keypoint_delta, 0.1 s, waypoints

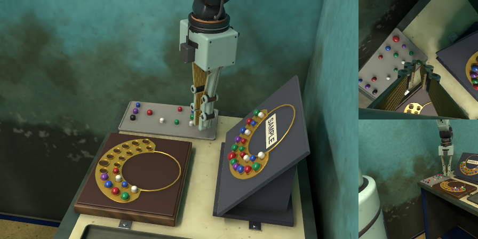R 77 585 886, 1 100 0, 47 0 -88, 13. Camera 639, 2 55 83, 100 -3 0

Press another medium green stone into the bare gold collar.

R482475481506500490490500510
